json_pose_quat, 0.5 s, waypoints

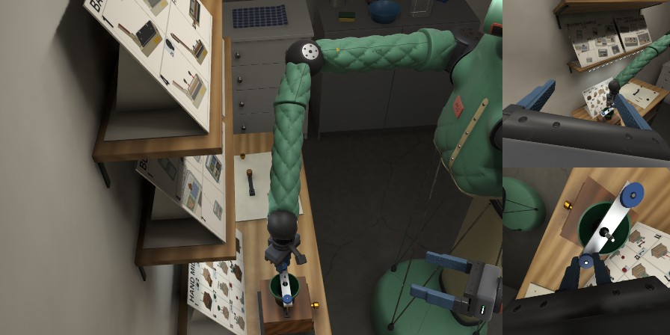R 744 250 203, 0 0 -100, 74 67 0, 25. L 528 610 683, 82 -55 -16, -57 -74 -35, 110. Base. Camera 863 1073 1495, -4 -70 -72, -99 10 -5
{"right": {"position": [0.744, 0.250, 0.203], "rotation": [0.001, -0.405, -0.914, 0.001], "gripper": 0.025}, "left": {"position": [0.528, 0.610, 0.683], "rotation": [0.076, 0.676, -0.351, 0.644], "gripper": 0.110}, "base": [0.000, 0.000, 0.000]}

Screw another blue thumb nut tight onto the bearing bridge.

{"right": {"position": [0.744, 0.249, 0.204], "gripper": 0.036}}
